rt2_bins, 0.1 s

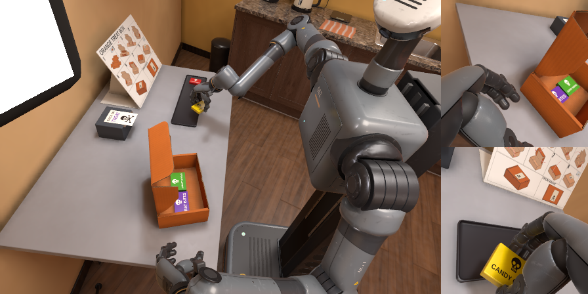R 473 -383 94, 1 -1 -100, 81 -59 1, 46, tips 17 14 124, 26 76 125, 6 76 124, -15 76 121. L 427 278 127, -33 -74 -59, -94 18 29, 60, tips 17 -8 124, 27 -85 125, 6 -85 124, -16 -85 121. Base. Camera 400 525 804, -4 -69 -73, -99 -7 12

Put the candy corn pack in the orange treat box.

0 123 146 130 127 128 148 173 128 128 128 128 128 128 128 128 128 128 128 128 128 128 128 128 128 128 96 128 128 128 128 128 128 128 128 128 128 128 128 128 128 128
